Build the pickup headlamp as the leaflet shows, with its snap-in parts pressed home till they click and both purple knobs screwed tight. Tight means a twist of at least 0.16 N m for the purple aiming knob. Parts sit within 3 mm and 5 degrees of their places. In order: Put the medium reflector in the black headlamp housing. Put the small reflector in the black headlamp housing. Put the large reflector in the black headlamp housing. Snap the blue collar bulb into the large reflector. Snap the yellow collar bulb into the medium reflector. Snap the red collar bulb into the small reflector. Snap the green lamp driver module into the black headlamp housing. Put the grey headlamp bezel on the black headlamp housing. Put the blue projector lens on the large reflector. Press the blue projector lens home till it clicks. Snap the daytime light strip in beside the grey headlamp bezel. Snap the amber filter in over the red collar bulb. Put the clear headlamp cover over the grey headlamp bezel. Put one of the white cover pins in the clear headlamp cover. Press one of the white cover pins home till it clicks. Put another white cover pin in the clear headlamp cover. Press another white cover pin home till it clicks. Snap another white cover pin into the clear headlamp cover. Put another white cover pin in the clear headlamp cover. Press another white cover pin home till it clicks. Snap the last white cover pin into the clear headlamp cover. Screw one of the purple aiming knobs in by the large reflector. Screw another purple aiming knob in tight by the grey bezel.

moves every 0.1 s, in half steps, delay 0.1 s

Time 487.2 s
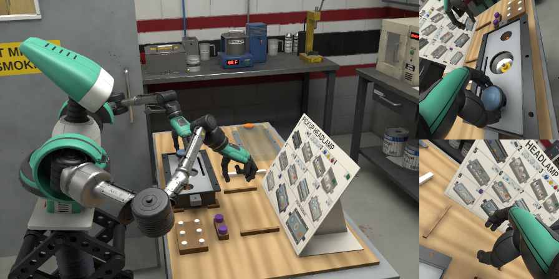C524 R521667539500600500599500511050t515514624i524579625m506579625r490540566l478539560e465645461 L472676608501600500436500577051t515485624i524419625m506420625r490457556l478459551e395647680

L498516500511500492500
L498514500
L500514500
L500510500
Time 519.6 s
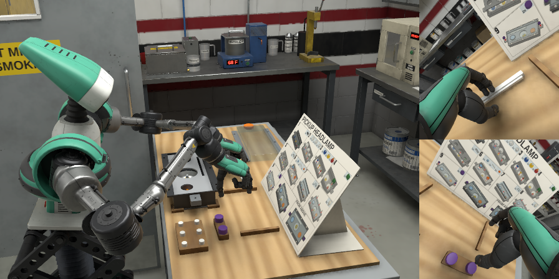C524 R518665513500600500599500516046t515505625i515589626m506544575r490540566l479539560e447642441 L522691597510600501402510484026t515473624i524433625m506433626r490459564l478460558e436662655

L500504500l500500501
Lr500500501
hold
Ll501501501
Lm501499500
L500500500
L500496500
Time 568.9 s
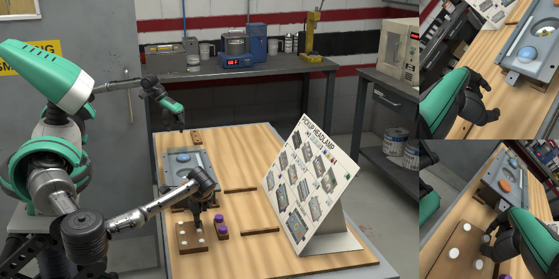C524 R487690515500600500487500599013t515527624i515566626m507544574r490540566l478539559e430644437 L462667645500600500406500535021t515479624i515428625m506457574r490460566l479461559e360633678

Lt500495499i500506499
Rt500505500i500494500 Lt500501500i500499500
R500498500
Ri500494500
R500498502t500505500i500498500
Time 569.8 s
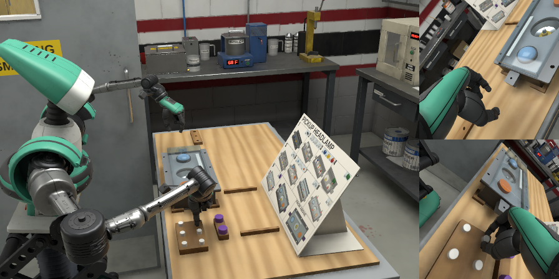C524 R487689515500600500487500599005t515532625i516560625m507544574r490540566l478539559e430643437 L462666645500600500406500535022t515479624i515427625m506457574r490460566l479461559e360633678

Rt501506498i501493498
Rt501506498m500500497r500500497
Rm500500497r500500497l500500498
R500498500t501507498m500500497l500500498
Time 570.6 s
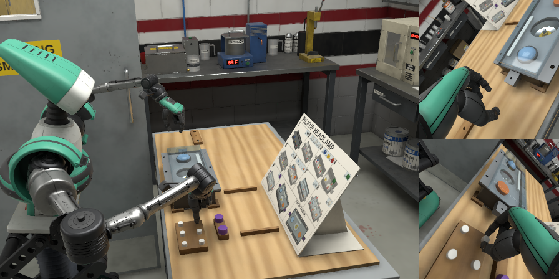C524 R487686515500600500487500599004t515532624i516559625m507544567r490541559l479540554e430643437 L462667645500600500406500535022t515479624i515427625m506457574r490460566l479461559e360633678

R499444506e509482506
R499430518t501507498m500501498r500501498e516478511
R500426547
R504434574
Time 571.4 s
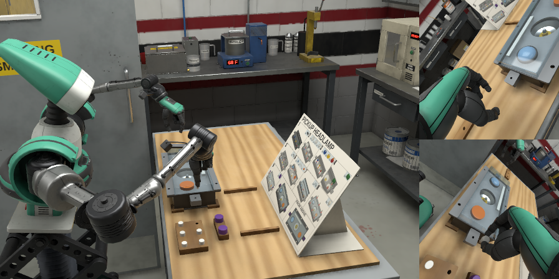C524 R489665539500600500488500599004t515533624i516559626m507545564r490542557l478542551e446637452 L462667645500600500406500535022t515479624i515427625m506457574r490460566l479461559e360632678

R504484610e550486575
R506488610502500500500e547490581
R508490611e542490586
R508492611e536490587
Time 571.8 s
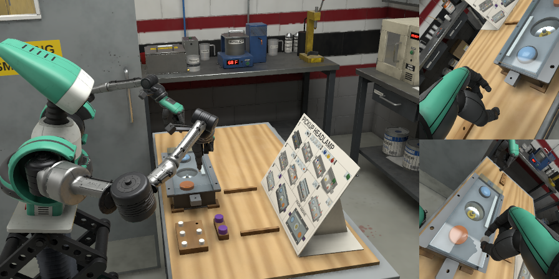C524 R490662561499600499487501599004t515533624i516559626m507545564r490543556l478542551e456635468 L462667645500600500406500535022t515479624i515427625m506457574r490460566l479461559e360632678

R506496610e531488592
R506500610e524490595
R506500610e518490598
R506504610502500500500e511490603
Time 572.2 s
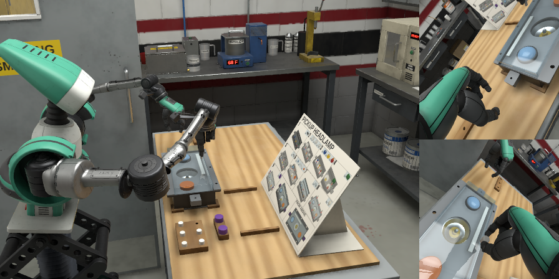C524 R491661581500600499487501599004t515533624i516559626m507545564r490543556l478542551e460633483 L462666645500600500406500535022t515479624i515427625m506457574r490460566l479461559e360633678

R508508611
R508512611
R506522607
R505532600e478496604
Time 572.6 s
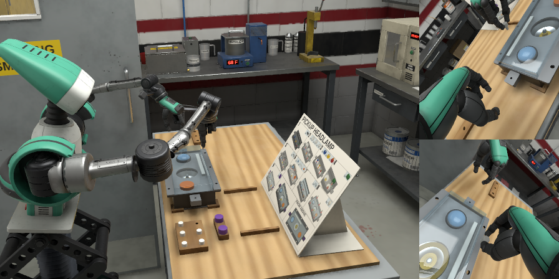C524 R493664606499600499487501599004t515533624i516559626m507545564r490543556l478542551e460632510 L462667645500600500406500535022t515479624i515427625m506457574r490460566l479461559e360632678

R505540576e479496578
R504542547e486504548
R505532519
hold
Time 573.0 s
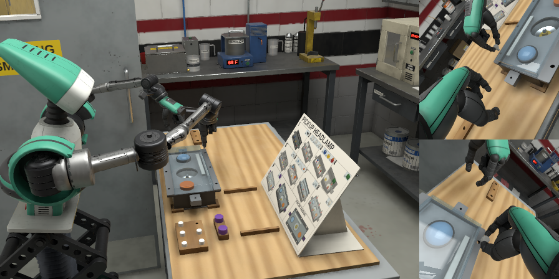C524 R493672617500600499487501599004t515533624i516559626m507545564r490543556l478542551e457632523 L462667645500600500406500535022t515479624i515427625m506457574r490460566l479461559e360632678

hold
hold
hold
R498504500
R498510498498500502500
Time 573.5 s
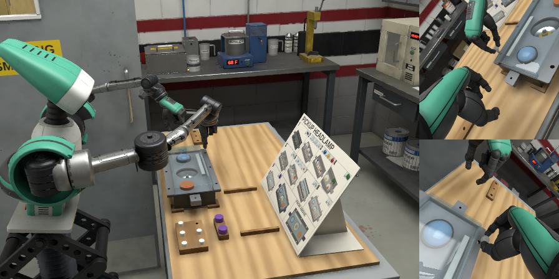C524 R494672617500600500487500599004t515533624i516559626m507545564r490543556l478542551e457632522 L462667645500600500406500535022t515479624i515427625m506457574r490460566l479461559e360632678

R500512498
R500512498
R500512500
R498512500
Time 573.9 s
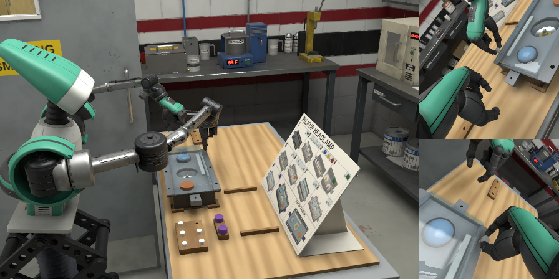C524 R494674617499600499487501599004t515533624i516559626m507545564r490543556l478542551e457633522 L462667645500600500406500535022t515479624i515427625m506457574r490460566l479461559e360632678

R498508500
hold
hold
R502508500t501509497i502490496
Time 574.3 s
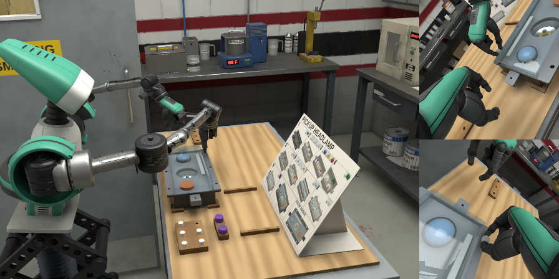C524 R493675617499600499487501599004t515533624i516559626m507545564r490543556l478542551e457634522 L462666645500600500406500535022t515479624i515427625m506457574r490460566l479461559e360632678

R502512498t501513496i502486495
R500516498t501514496m500500499
R500516498
R500516500t502514496
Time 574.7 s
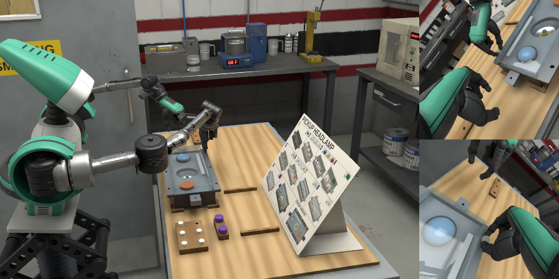C524 R493677617499600499487501599003t515533624i516558625m507545563r490543556l478542551e457635522 L462666645500600500406500535022t515479624i515427625m506457574r490460566l479461559e360632678

R500518500
hold
hold
hold
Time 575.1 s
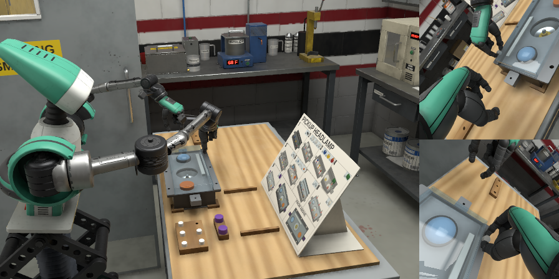C524 R493677617500600500487500599003t515534624i516558625m507545563r490543556l478542551e457635522 L462666645501600500406501535022t515479624i515427625m506457574r490460566l479461559e360632678

R502508498t501507498i501493498 L502500500
R502502498t499500500i500500501
R502500498t500499500i500501500
R502498500t500498500i500501500
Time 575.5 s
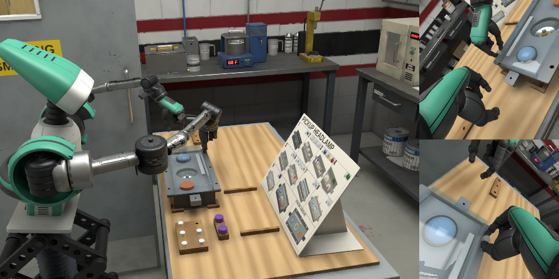C524 R493677617499600499487501599004t515533624i515560626m507545563r490543556l478542551e457635522 L462667645500600500406500535022t515479624i515427625m506457574r490460566l479461559e360633678

R500488500t500498500i500501499
R500476498t500497500i500502499
R499472496t500497500i499503499
R502476490t500499500i499504500m500500502r500499502l500499501
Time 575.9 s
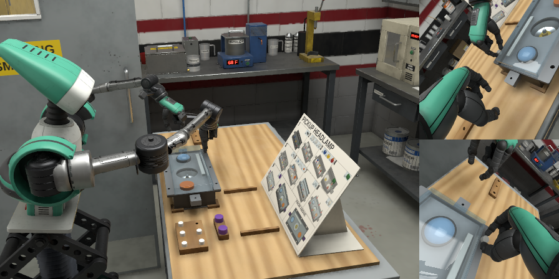C524 R494674617499600499487501599008t515530624i516562625m507545563r490543556l478542551e457634522 L462666645500600500406500535022t515479624i515427625m506457574r490460566l479461559e360632678

R504488478t500499500m500499505r500498504l500498504
R507496471m500499504r500499503l501498505
R506506477m499499507r500499506l500499503e508498475
R504510490l500500502
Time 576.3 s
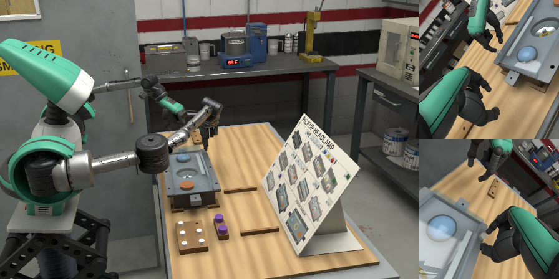C524 R495672612499600499487501599010t515529624i515565625m507544567r490541560l478540555e459633518 L462666645500600500406500535022t515479624i515427625m506457574r490460566l479461559e360633678

R502514498r500499505l500500502
R502516500m500500502r500500502
R502518500m500500502r500500502
R500524498m500500502l501500501
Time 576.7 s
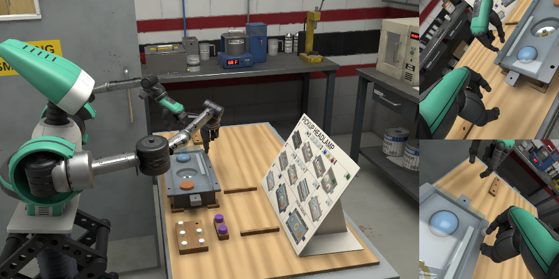C524 R495674612499600499487500599010t515529624i515565625m506543571r490540565l478540557e459633517 L462666645500600500406500535022t515479624i515427625m506457574r490460566l479461559e360633678

R502524498m500500502
Ri500502501m500501502l500500501
R502516498
Rl500499501
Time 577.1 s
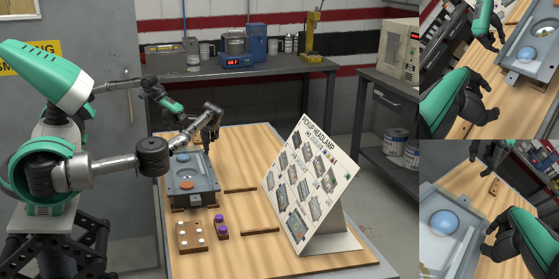C524 R495675612499600500487500599010t515529624i515564625m506543574r490541566l478540558e459635517 L462666645500600500406500535022t515479624i515427625m506457574r490460566l479461559e360633678

Ri500503501
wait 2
R501486492t500499501i499504501
R499460480
R497448445t500499500
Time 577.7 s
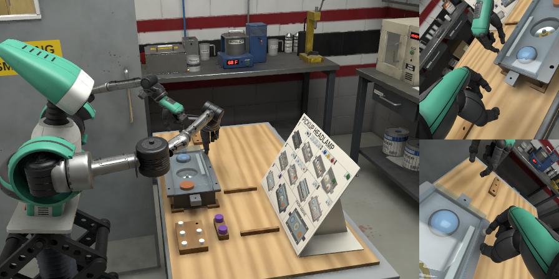C524 R495674611499600500487500599012t515528624i515567626m506544574r490540566l478539559e459633516 L462667645500600500406500535022t515479624i515427625m506457574r490460566l479461559e360633678

R493458408500500498500i500499500e515482397
R494474381e514490381
R494484377i500499499e502496379
R494492379i500499499
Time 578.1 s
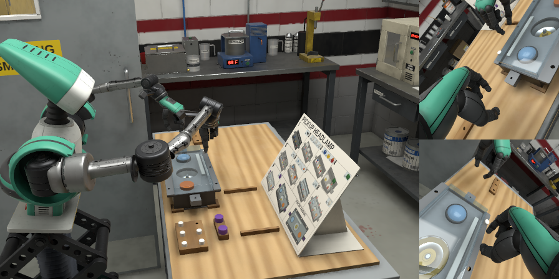C524 R494666593501600500488500599013t515528624i515567626m506544575r490540566l478539559e461631493 L462666645501600500406501535022t515479624i515427625m506457574r490460566l479461559e360632678

R494496381
R494498379
R494500379498500500500e470506400
R492500379e463504405
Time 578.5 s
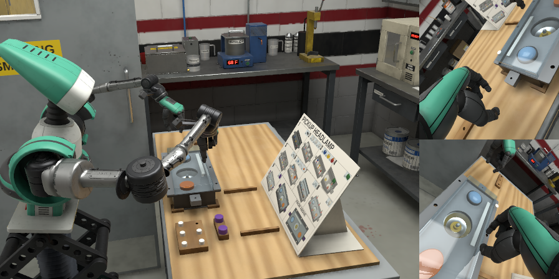C524 R493665569500600500488500599012t515528624i515566625m506544575r490540566l478539559e457633472 L462667645500600500406500535022t515479624i515427625m506457574r490460566l479461559e360633678

R492502379e457506408
R494506379e452510413
R494510379e447512418
R496510380e446510426
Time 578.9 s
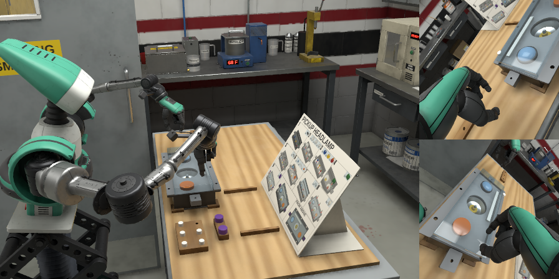C524 R491666545501600500488500599012t515528624i515566625m506544575r490540566l478539559e448635454 L462667645500600500406500535022t515479624i515427625m506457574r490460566l479461559e360632678

R494514381e439508429
R494520381
R495526384
R494542390
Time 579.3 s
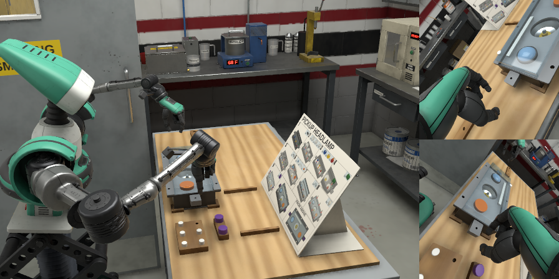C524 R490669521500600500488500599012t515528624i515566625m506544575r490540566l478539559e435637440 L462666645500600500406501535022t515479624i515427625m506457574r490460566l479461559e360632678

R497552400498500500500
R498560429
R499562457
R499552484
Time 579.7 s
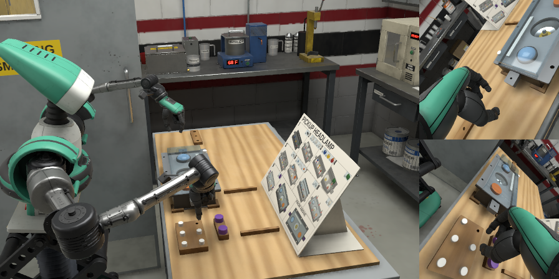C524 R489680504500600500488500599012t515528624i515566625m506544575r490540566l478539559e426639434 L462666645500600500406500535022t515479624i515427625m506457574r490460566l479461559e360632678

R501538496500500500500
R500526500
R500522500
R500516500
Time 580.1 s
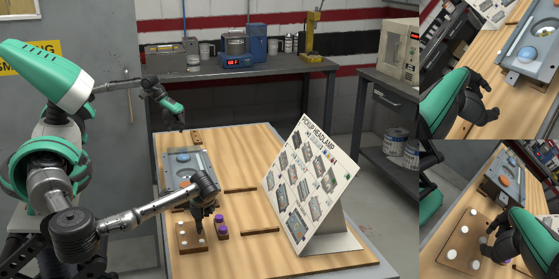C524 R489687502500600500488500599012t515528624i515566625m506544575r490540566l478539559e426640434 L462666645500600500406500535022t515479624i515427625m506457574r490460566l479461559e360632678

R500510500
hold
hold
hold
